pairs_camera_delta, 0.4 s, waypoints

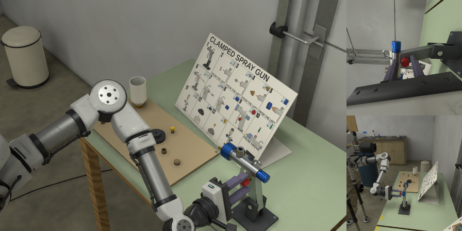R 185 178 1151, 77 -42 48, 18 87 47, 33. Base. Camera 1030, -1 -76 -65

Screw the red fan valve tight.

position x=+0 y=+0 z=+1 rotation rx=-40.4 ry=+22.3 rz=-25.4 grip=-1 | base forward=+0 left=+0 turn_left=+0.0
